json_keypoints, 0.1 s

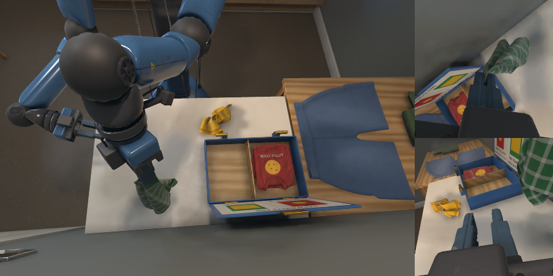R 498 -221 273, 20 95 -24, 98 -20 0, 22. L 687 -20 532, 42 7 -90, -68 -63 -37, 2. Base. Camera 751 64 947, -31 9 -95, 6 100 7
{"right": {"points": [474.6, -335.1, 302.3, 477.6, -216.8, 273.3, 518.7, -225.3, 273.1]}, "left": {"points": [636.4, -28.7, 640.5, 679.5, -27.0, 528.0, 694.5, -13.2, 536.1]}, "base": [0.0, 0.0, 0.000]}

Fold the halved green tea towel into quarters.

{"right": {"points": [475.0, -335.2, 302.3, 477.6, -216.9, 273.3, 518.7, -225.3, 273.1]}, "left": {"points": [636.3, -28.7, 640.6, 680.1, -26.4, 528.4, 693.8, -13.8, 535.8]}, "base": [0.0, -0.2, 0.000]}
